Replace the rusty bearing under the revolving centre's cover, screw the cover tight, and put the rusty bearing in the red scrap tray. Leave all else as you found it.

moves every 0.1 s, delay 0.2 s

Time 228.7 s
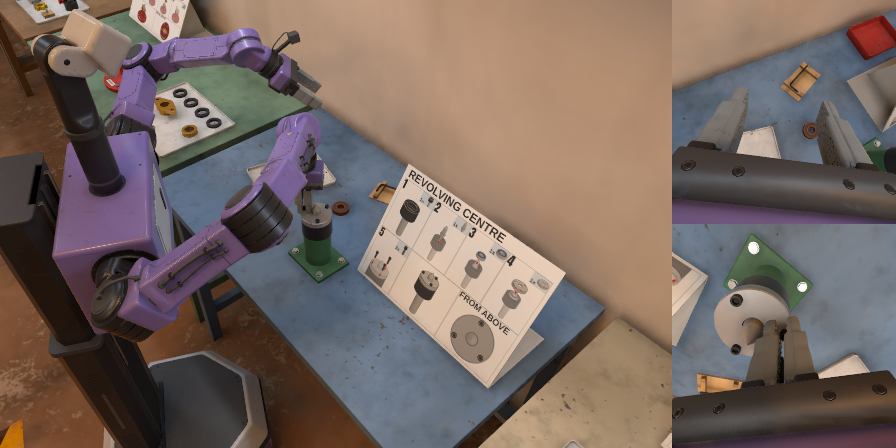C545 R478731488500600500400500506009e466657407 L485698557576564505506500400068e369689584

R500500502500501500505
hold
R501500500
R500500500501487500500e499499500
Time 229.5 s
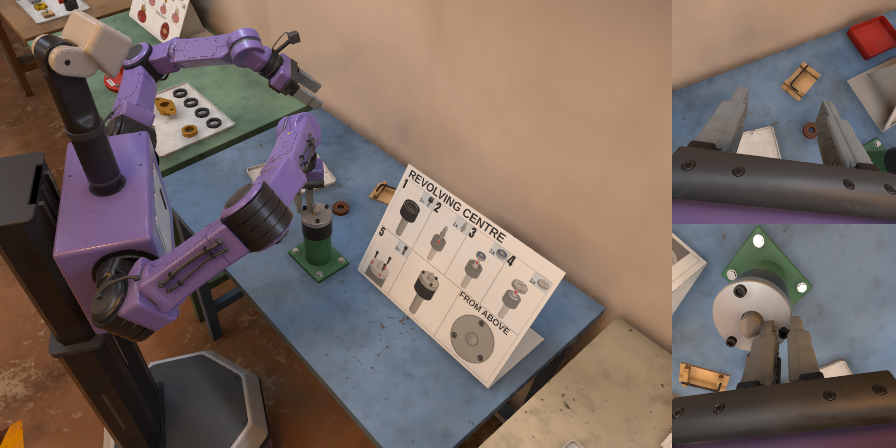C545 R478731488500600500402500482014e466657407 L485698558576564505506500400068e369690584

R498500498500426500500
R499500497500426500500
R499500498500426500500
R500500498500425500500
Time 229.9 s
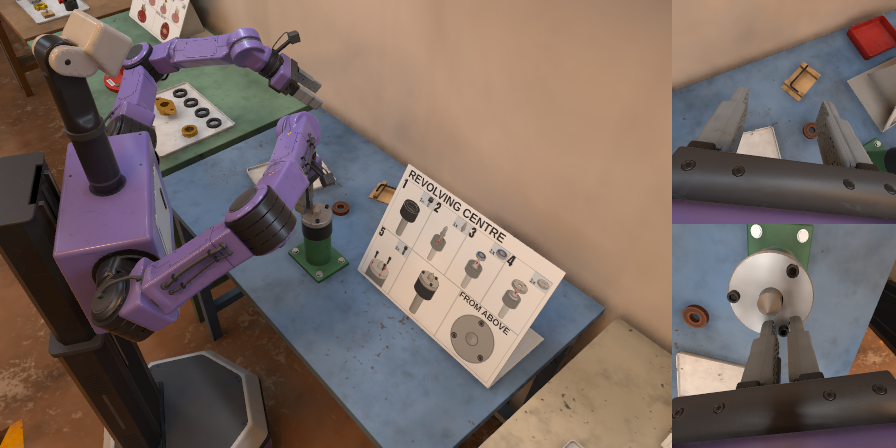C545 R477730488500600500451500413014e467659407 L485698558576564505506500400068e370690584

R500500498500425499500
R501500498500426500500
R502500499500426500500e501501499
R502500501500426500500
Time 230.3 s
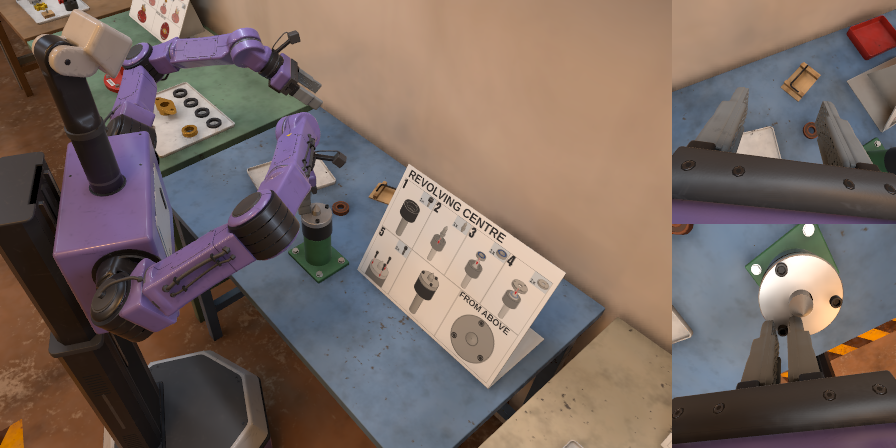C545 R477730488500600500538500408014e469660406 L485698558576564505506500400068e370690584

R502500503500426500500
R501500504500426500500
R500500503500426500500
R499499502501426500500
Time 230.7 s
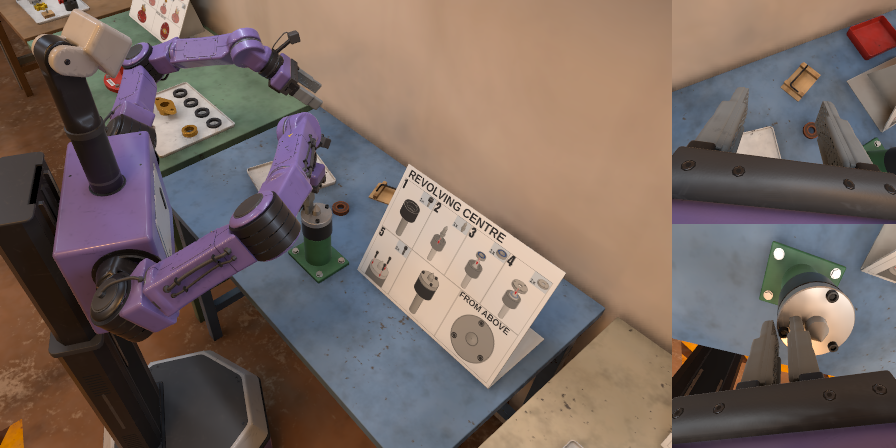C545 R478731488500600500596500471014e469661406 L485698558576564505506500400068e369689584

R498500500500426500500
R498500499500426500500
R498500498500425500500
R499500498500425500500
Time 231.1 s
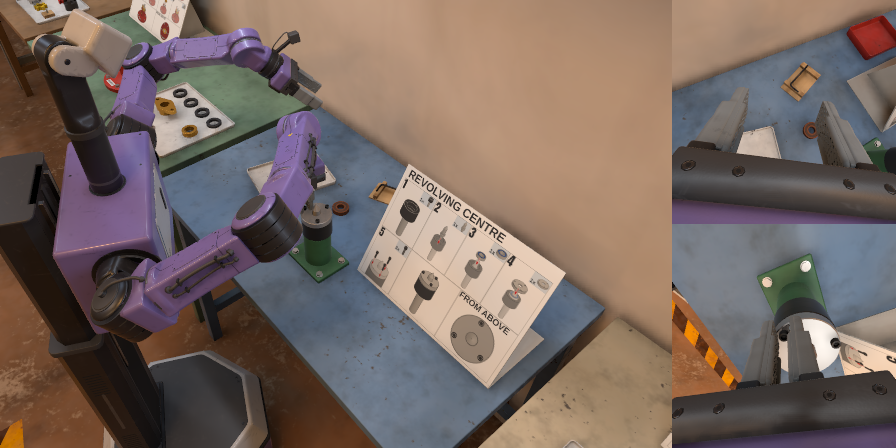C545 R477730489500600500582500557014e470662406 L485698558576564505506500400068e369690584

R499500497500426500500
R501500498500426500500
R502500499500426500500
R503500500500439500500
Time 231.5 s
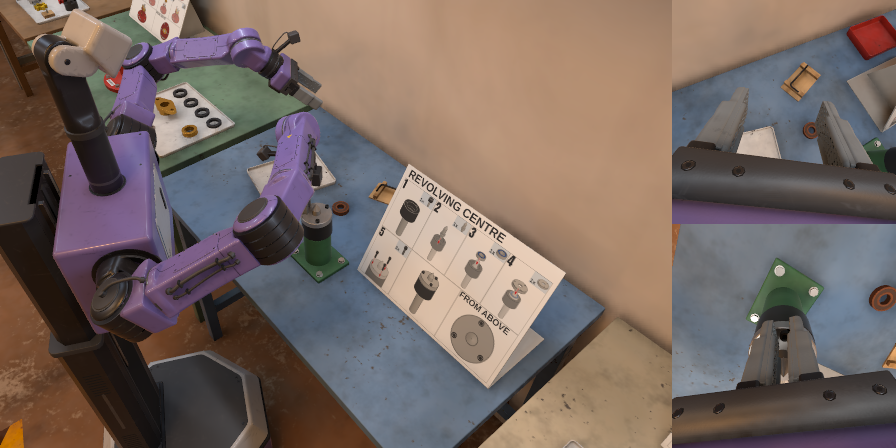C545 R477731488500600500507500600014e470663405 L485698558576564505506500400068e369690584

R502500500500463500500
hold
hold
hold
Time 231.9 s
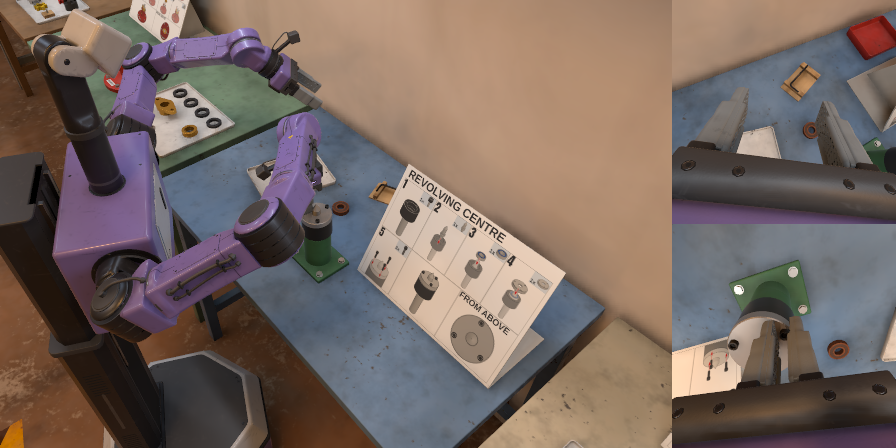C545 R478731488500600500445500583014e471663405 L485698558576564505506500400068e369690584

R501500501500500499486
hold
R501500500
hold
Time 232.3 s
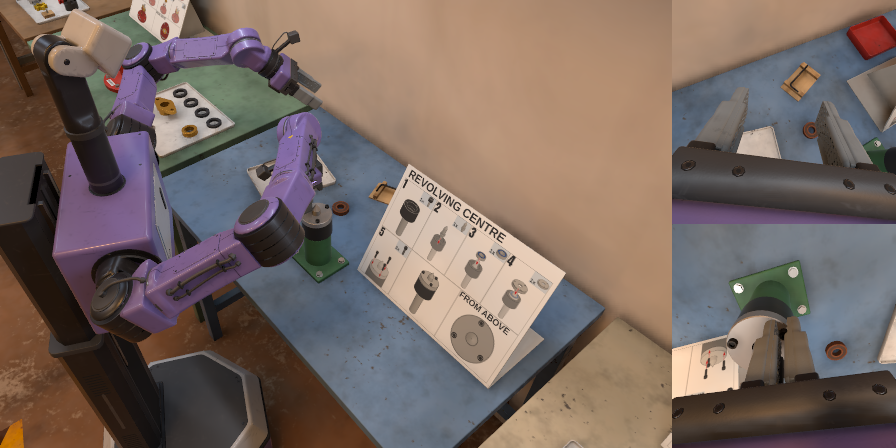C545 R478730488500600500444500583009e471664405 L485698558576564505506500400068e369690584

R501500500500505500500
R501500500500525500500e497496501
R501500500500549500500
R501500500500567500500
R501500499500574500500
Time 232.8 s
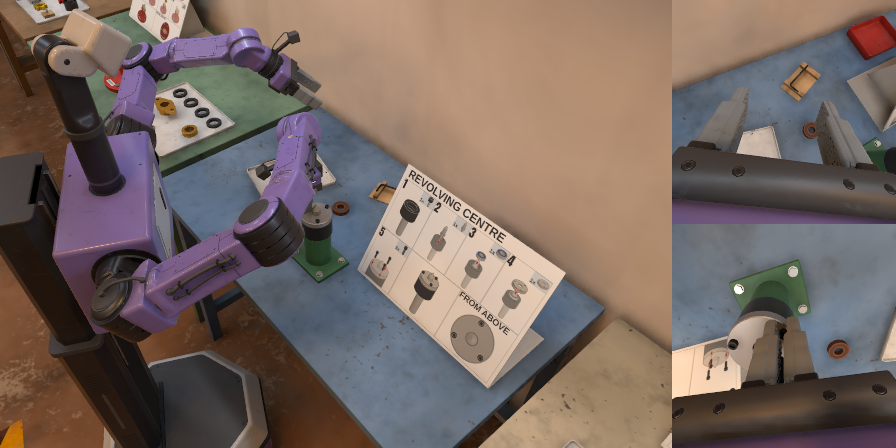C545 R478730488500600500450500587009e470663405 L485698558576564505506500400068e369690584

R501500499500575500500
R501500499500575500500
R501500499500575500500
R501500498500575500500
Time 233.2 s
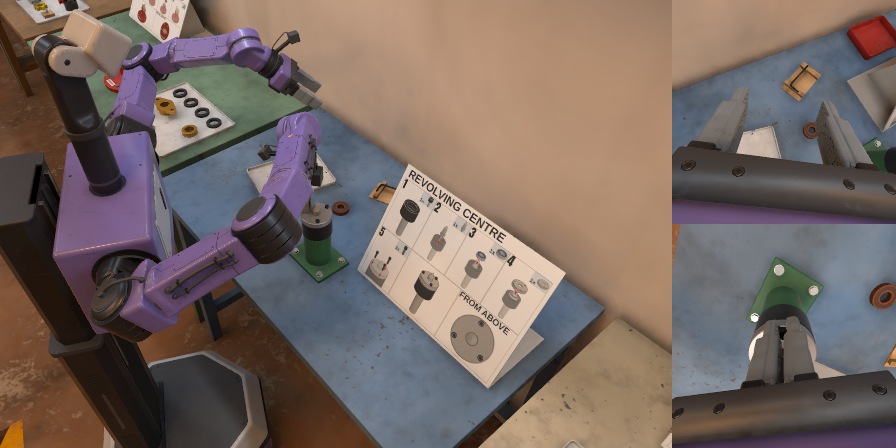C545 R478731488500600500530500595009e470662405 L485698558576564505506500400068e370690584

R501500498500575500500
R501500498500575500500
R500500498500575500500e497495501
R500500498500575500500
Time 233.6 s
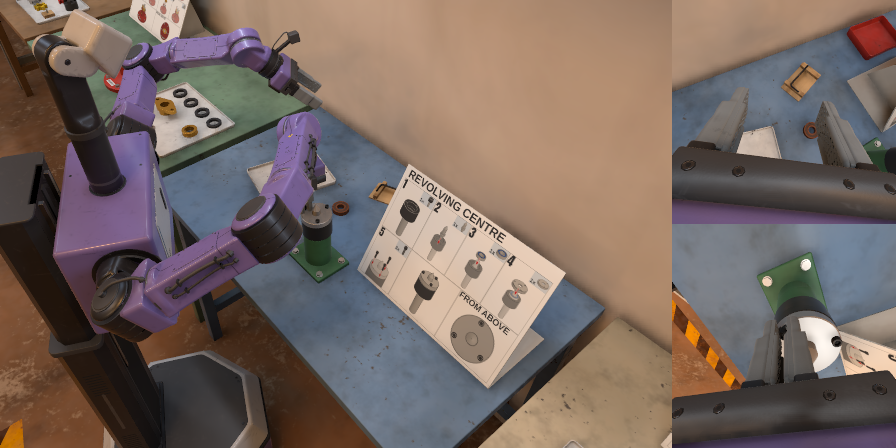C545 R478731488500600500593500536009e470662405 L485698558576564505506500400068e370690584

R500500498500574500500
R500500498499574500500
R499500498499575501500
R499500498500575501500
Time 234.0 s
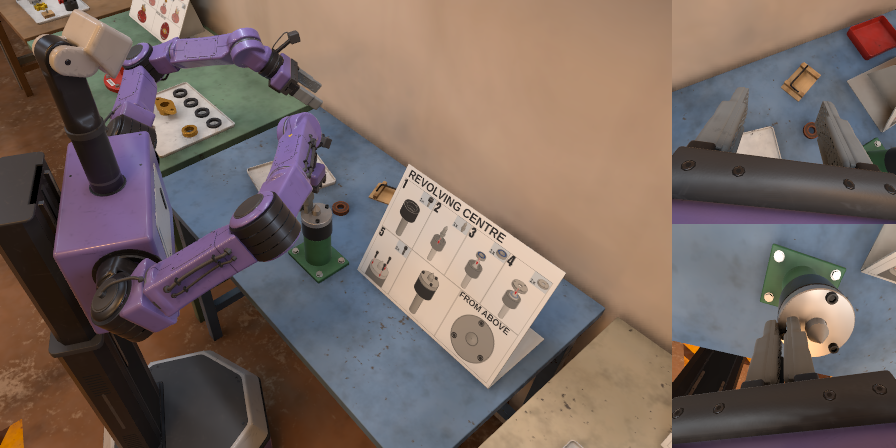C545 R478731488500600501587500450009e469661405 L485698558576564505506500400068e370690584

R499500498500575500500
R499500498500574500500e496494501
R499500499500575500500
R499500499500575501500
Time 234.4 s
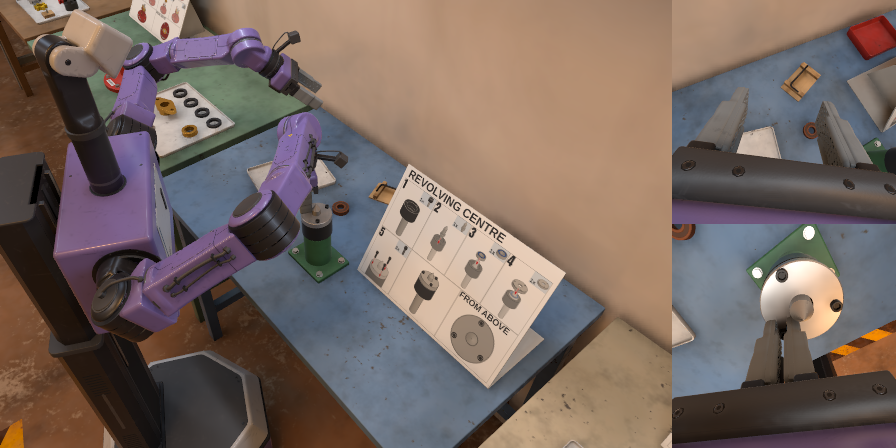C545 R478731488500600501515501401009e469660406 L486698558576564505506500400068e370690584

R499500499500575501500
R499500499500574501500
R499500500500574500500
R499500500500570500500
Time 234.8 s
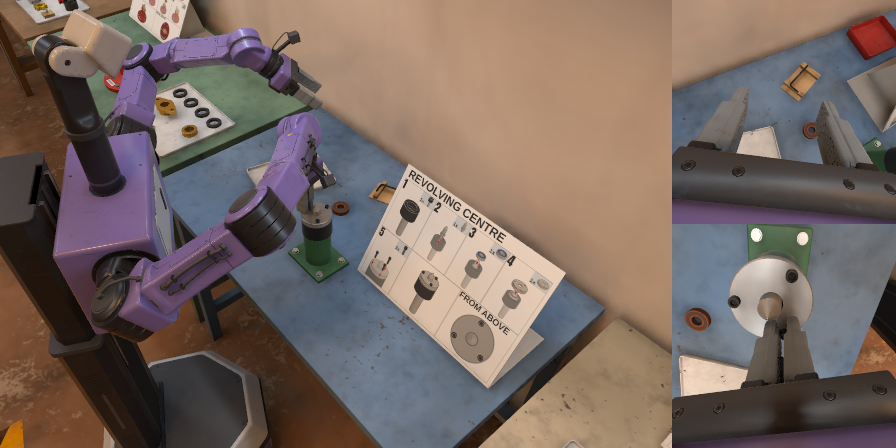C545 R478731488500600500432501427009e467659406 L485698558576564505506500400068e370690584

R500500500500549500500
R500500500500525500500
hold
hold
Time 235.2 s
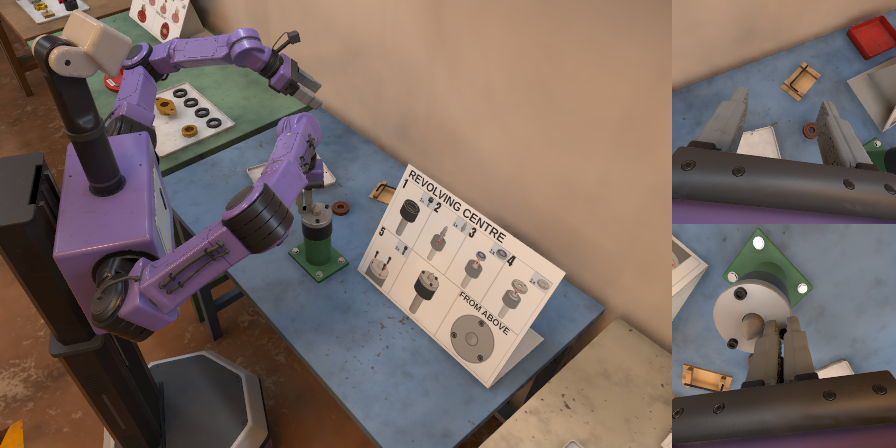C545 R478731488501600500400501500009e466657407 L485698558576564505506500400068e370690584

hold
hold
R500500500500500500510
R500500500500500500505
R500500500500496500500
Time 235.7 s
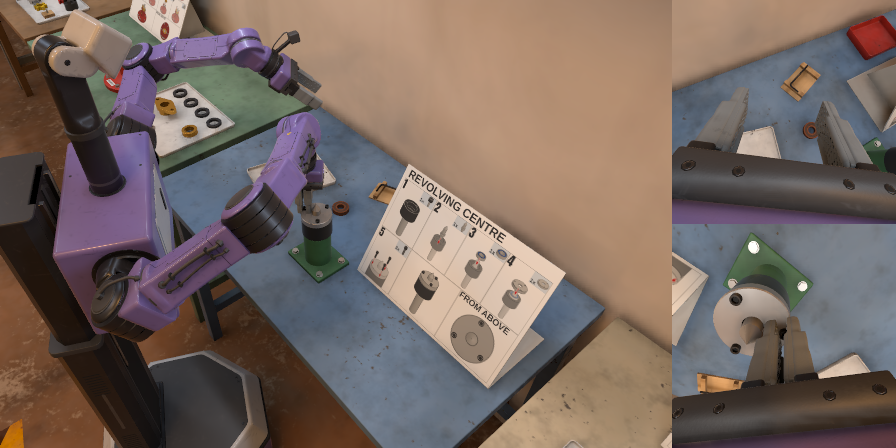C545 R478731488501600500400501506009e466657407 L485698558576564505506500400068e370690584

R500500502500475500500
R499500503500451500500
R498500502500433500500
R498499500500427500500e502502499
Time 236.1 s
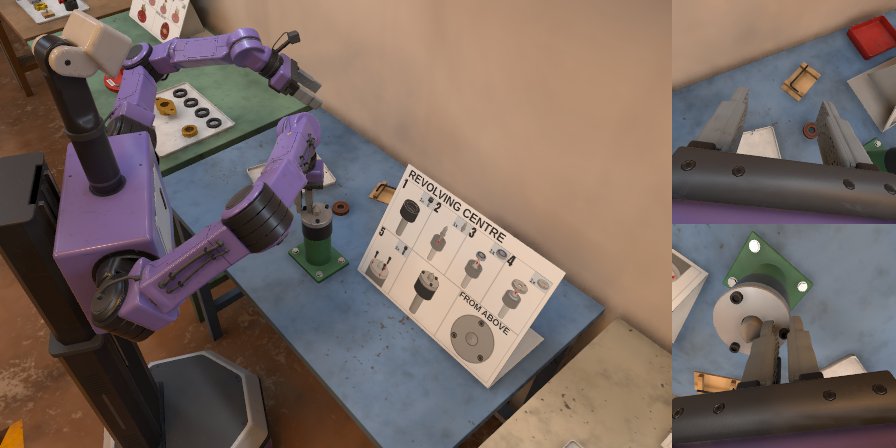C545 R478731488501600500400501499014e466657407 L485698558576564505506500400068e370690584

R498499499500426500500
R499500498500426500500
R499500498500426500500
R500500498500426500500
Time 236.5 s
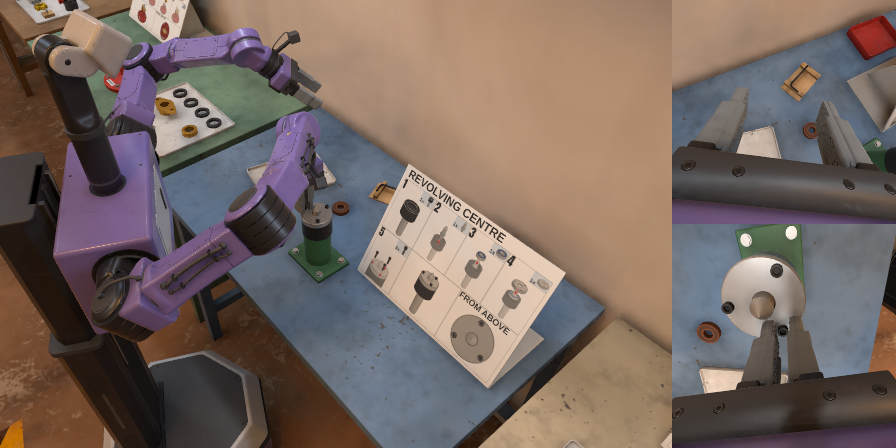C545 R477730488500600500434500425014e467659407 L485698558576564505506500400068e370690584

R500500498500425500500
R501500498500425500500
R501500498500425499500
R502500500500426500500
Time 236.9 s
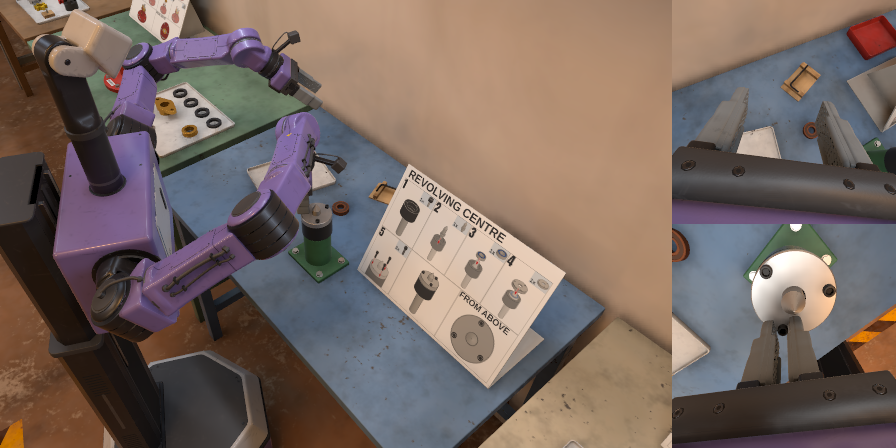C545 R477730488500600500517500401014e469660406 L485698558576564505506500400068e370690584

R502500502500426500500
R502500504500426500500
R500500504500426500500e499500503
R499500502500426500500
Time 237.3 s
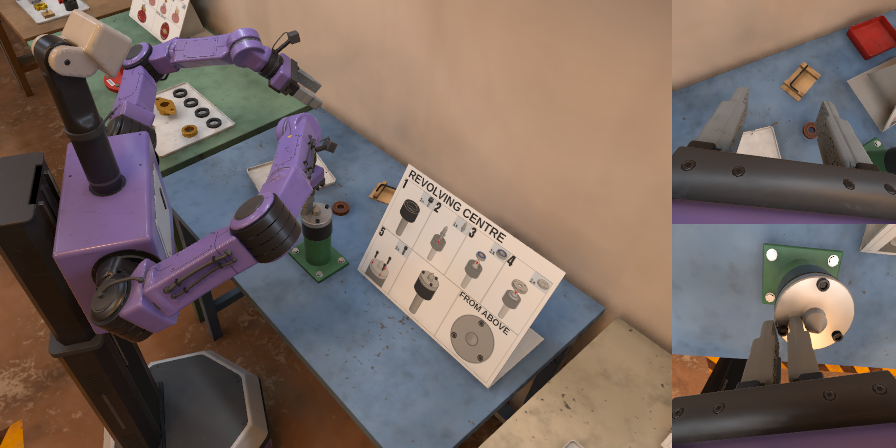C545 R478731488500600500588500452014e469661405 L485698558576564505506500400068e370690584

R498500500500426500500
R498500499500425500500
R498500498500425500500
R499500498500425500500
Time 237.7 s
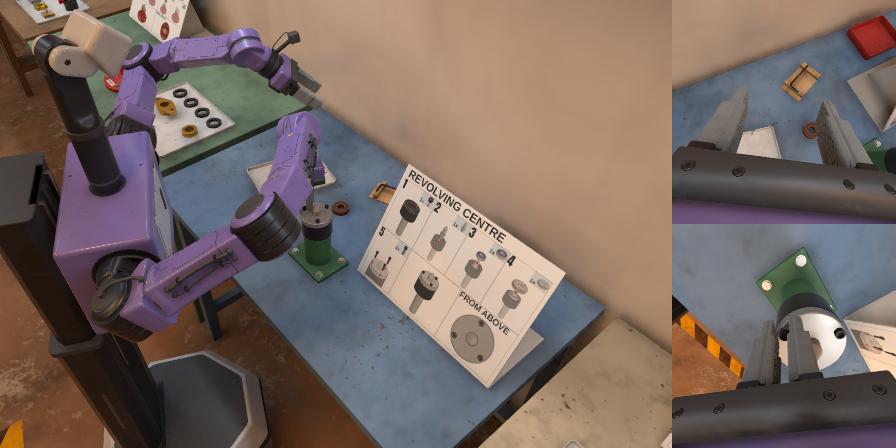C545 R477731489500600500593500538014e469662406 L485698558576564505506500400068e370690584

R499500498500426500500
R500500498500426500500
R501500499500426500500
R503500500500430500500
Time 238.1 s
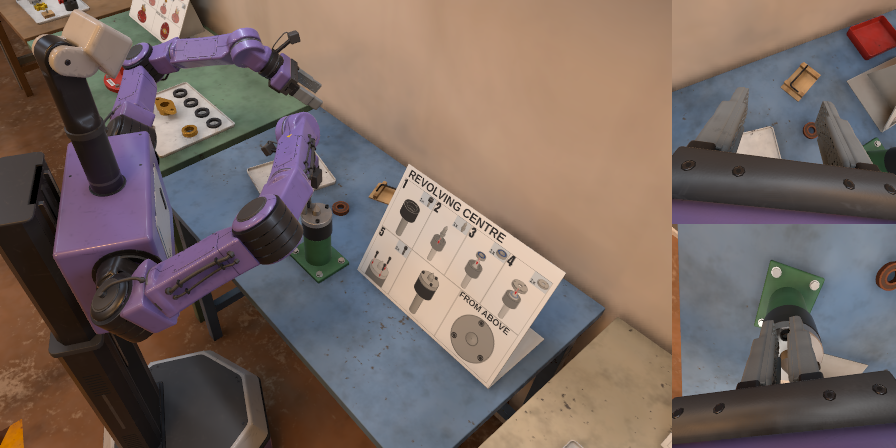C545 R477731488500600500528500596014e470663405 L485698558576564505506500400068e370690584

R503500500500450500500
hold
hold
hold
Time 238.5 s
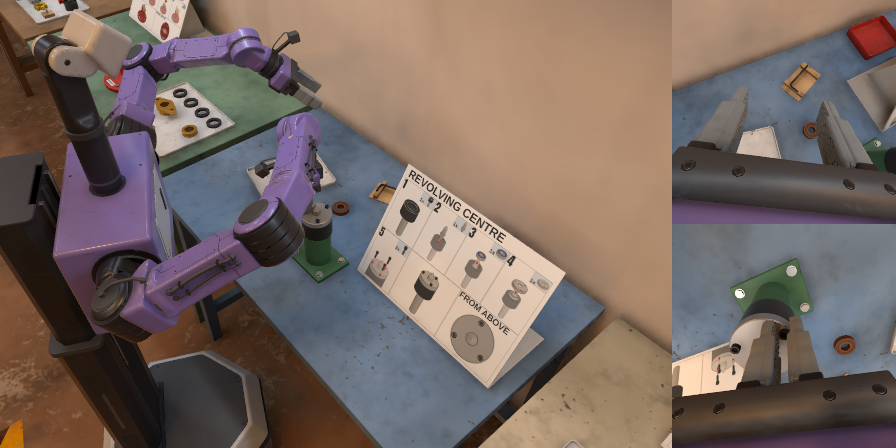C545 R478731488500600500448500586013e471663405 L485698558576564505506500400068e370690584

hold
R501500500500500500487
hold
hold
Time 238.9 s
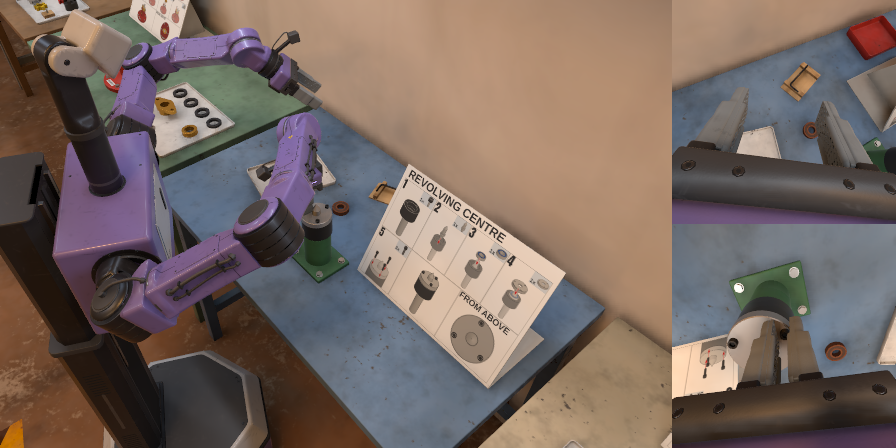C545 R478731488500600500443500582013e471663405 L485698558576564505506500400068e370690584

hold
R501499500500514499500
R501499500500538499500
R501499500500560499500e497495501
R501499500500572500500
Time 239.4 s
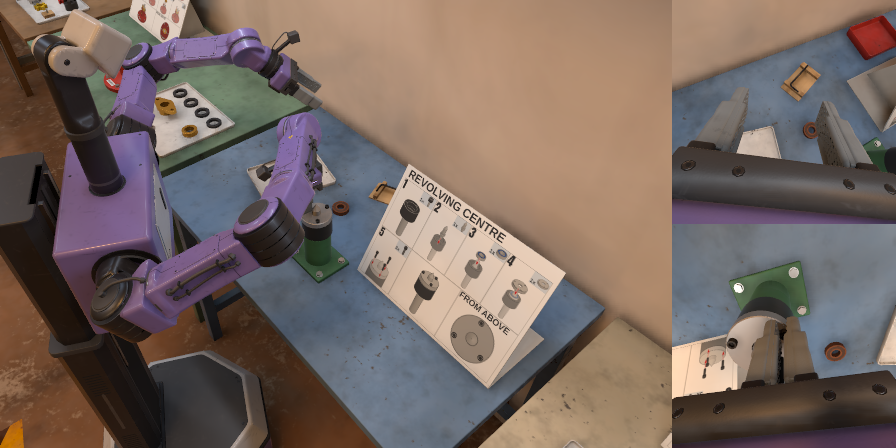C545 R478731488500600500445500583008e471663405 L485698558576564505506500400068e370690584

R501499499500575500500
R501499499500576500500
R501499499500575500500
R501499498500575500500
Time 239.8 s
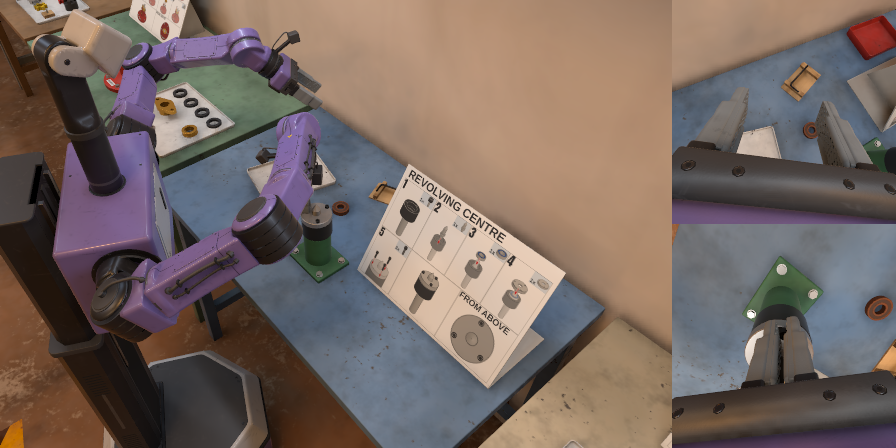C545 R477731488500600500518500598008e470662405 L485698558576564505506500400068e370690584

R501499498500575500500
R501499498500576500500
R500500498500576500500e497495501
R500500498500576500500
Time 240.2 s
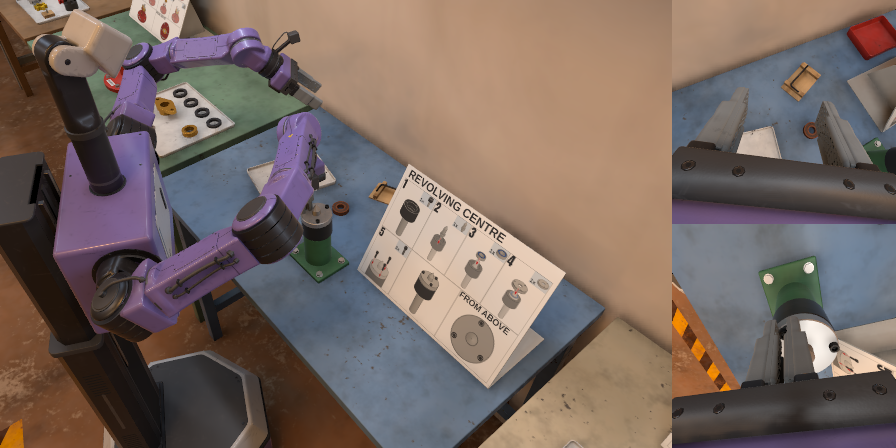C545 R478731488500600500588500548008e470662405 L485698558576564505506500400068e370690584

R500500498499576500500
R500500498499575500500
R499500498499575500500
R499500498500575500500
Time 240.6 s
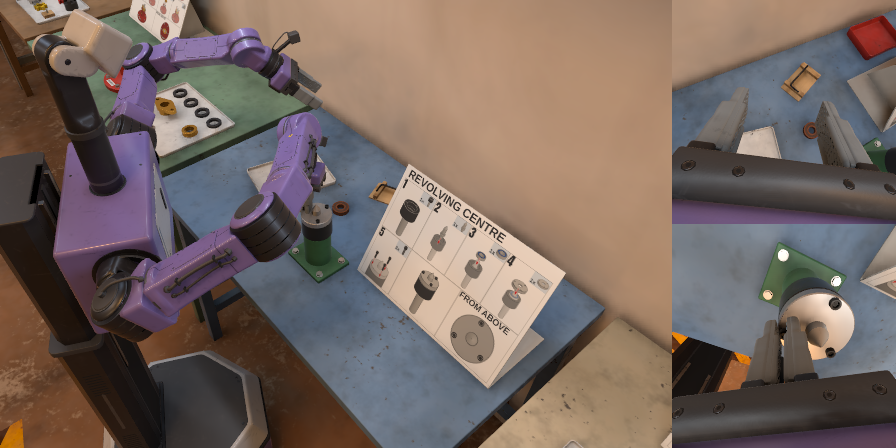C545 R478731488500600501592500461008e469661405 L485698558576564505506500400068e370690584

R499500498500576500500
R499500499500576500500
R499500499500576501500e496495502
R499500499500575501500
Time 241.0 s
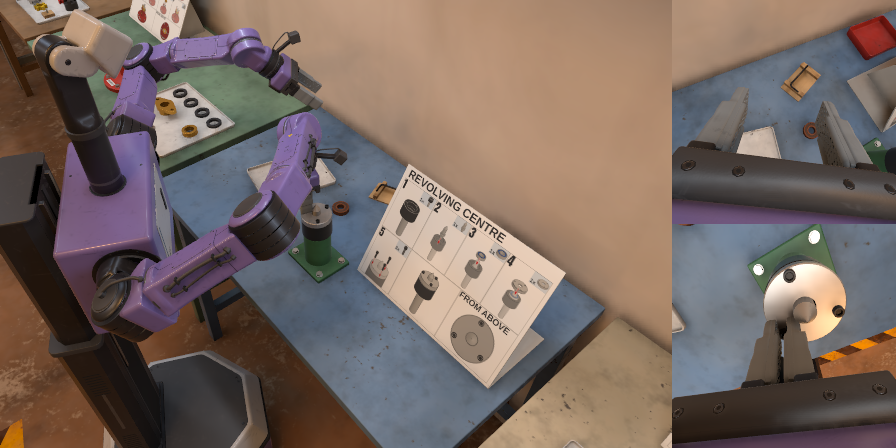C545 R478731488501600500527500404009e469660406 L486698558576564505506500400068e370690584

R499500499500575500500
R499500500500574500500
R499500500500574500500
R499500500500574500500
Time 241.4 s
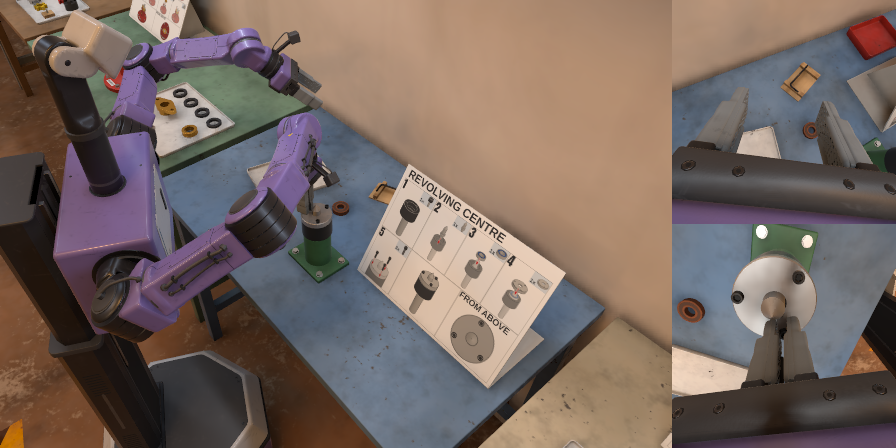C545 R478731488500600500441500419008e467659406 L485698558576564505506500400068e370690584

R499500500500561500500
R500500501500537500500
R500500501500515500500
hold
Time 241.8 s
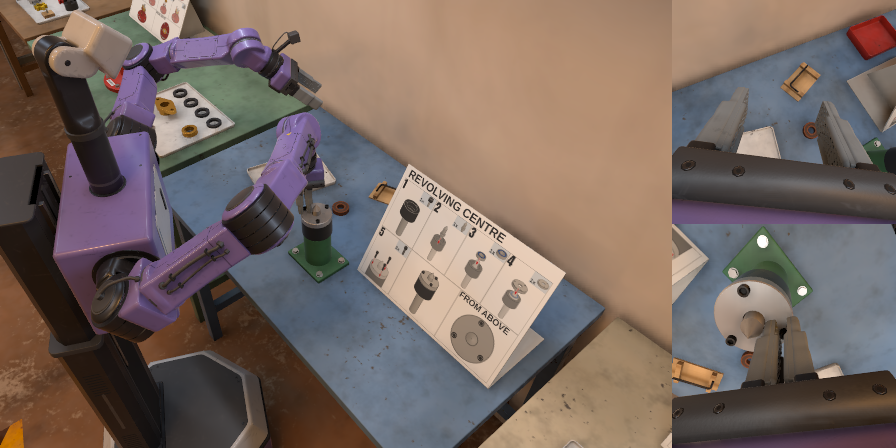C545 R478731488501600500400501493008e466657407 L485698558576564505506500400068e370690584

hold
hold
R500500501501500500510
R500500501501500500505
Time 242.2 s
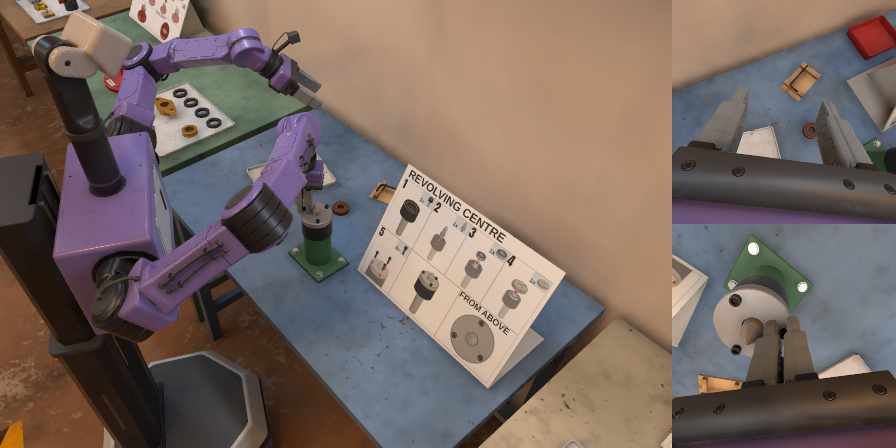C545 R478731488500600499400500507008e466657407 L485698558576564505506500400068e370690584

hold
R500500500500499500500
R500500500500487500500
R499500501500465500500
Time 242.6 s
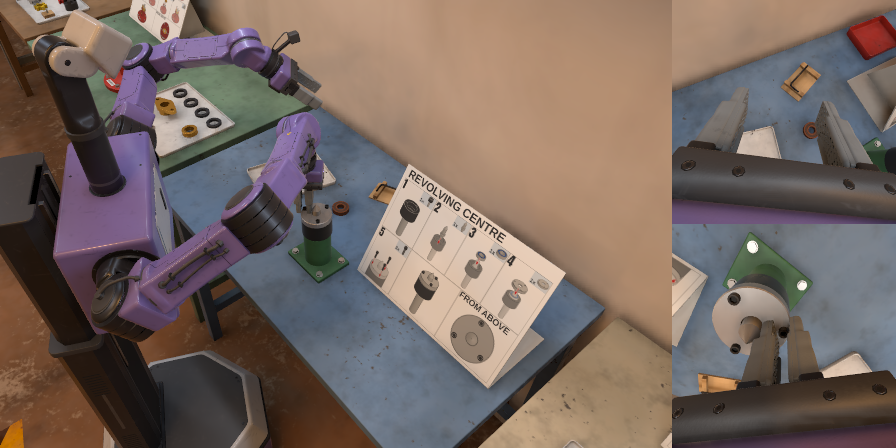C545 R478731488500600500400500507013e466657407 L485698558576564505506500400068e370690584

R499500502500445500500
R498500502500434500500
R499500500500432500500
R499500499499431500500
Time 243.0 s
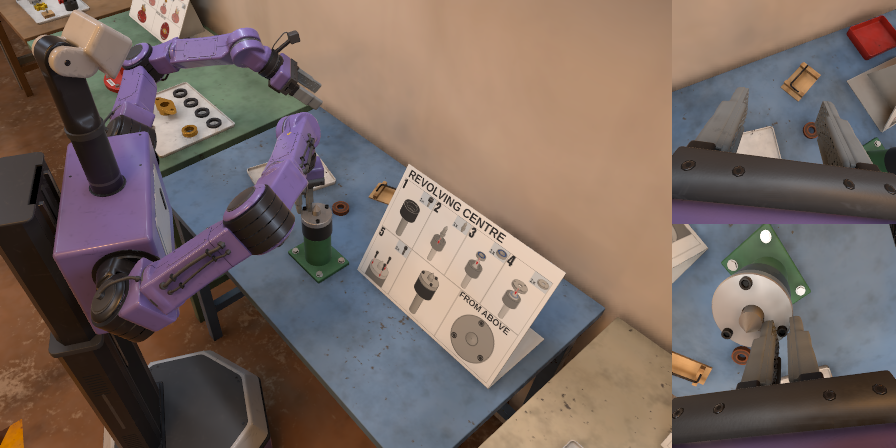C545 R477731488500600500406500465013e467658407 L485698558576564505506500400068e370690584

R499500498499431500500
R499500498500431500500e501500498
R499500498500431500500
R500500497500431500500
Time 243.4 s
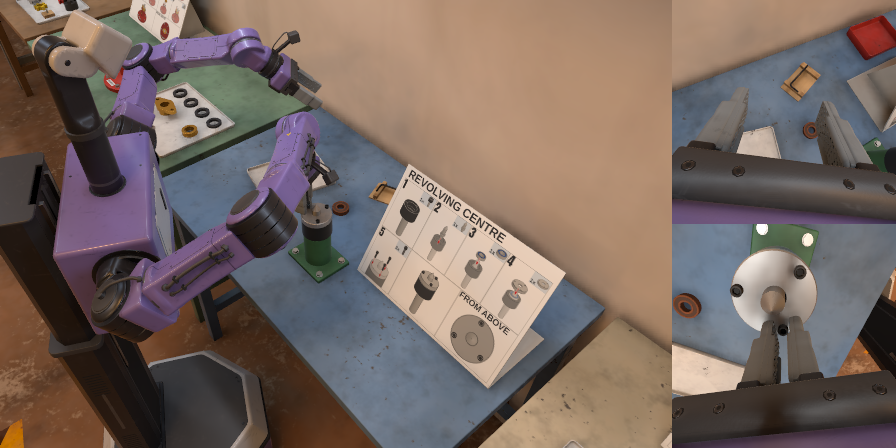C545 R477731488500600500463500407013e468660406 L485698558576564505506500400068e370690584

R500500498500431500500
R501500498500432500500
R502500500500432500500
R503500501500432500500
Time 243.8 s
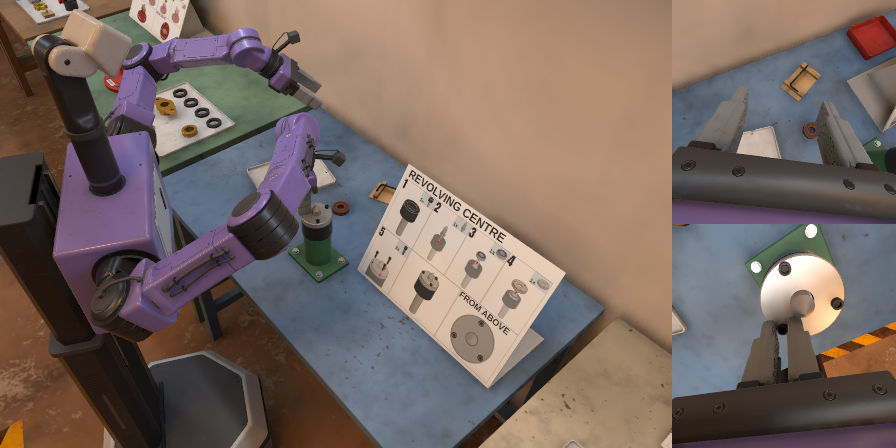C545 R477731487500600500543500410013e468660406 L485698558576564505506500400068e370690584

R502500503500431500500
R501500504500431500500
R500500503500431500500
R499500502500431500500
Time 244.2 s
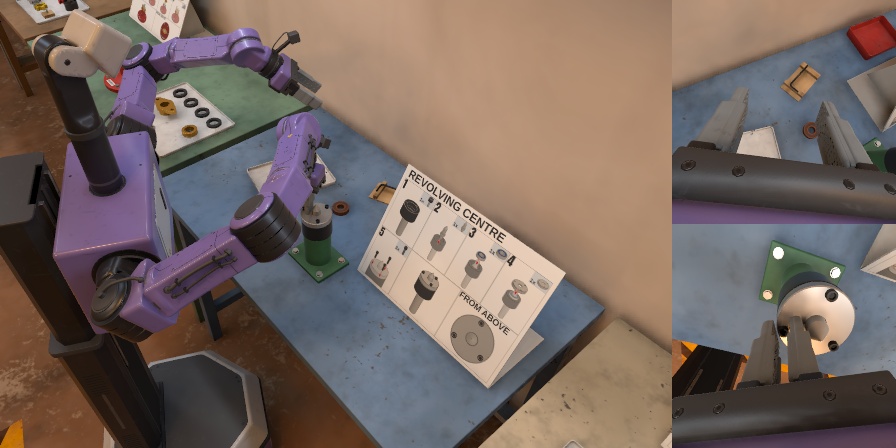C545 R478731488500600500596500471013e469661405 L485698558576564505506500400068e370690584

R498500500500431500500
R498500499500431500500
R498500498500432500500
R499500498500432500500
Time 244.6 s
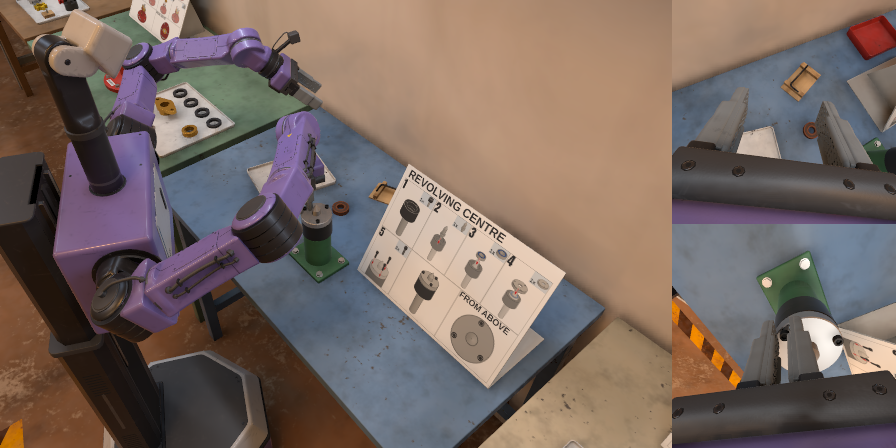C545 R477731489501600500586500551013e470662406 L485698558576564505506500400068e370690584

R499500498499432500500
R500500498499431500500
R501500498499431500500
R502500499500431501500
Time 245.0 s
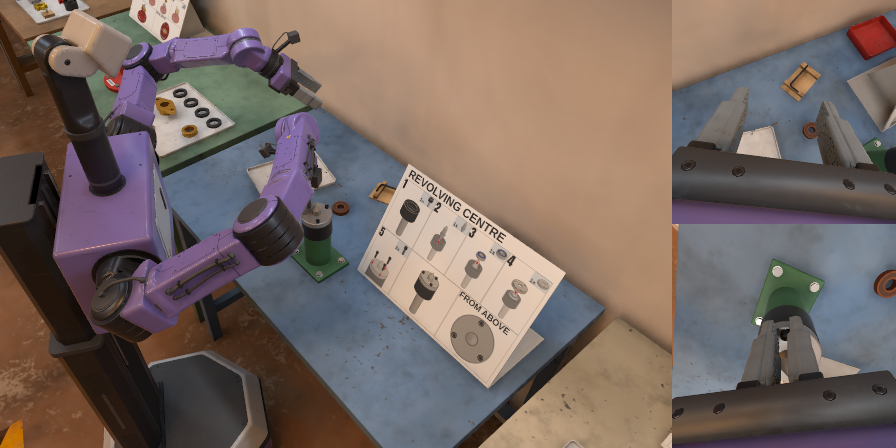C545 R477731488501600500521500598013e470663405 L485698558576564505506500400068e370690584

R503500500500444500500
R502500500500466500500
hold
R501500500500497500500
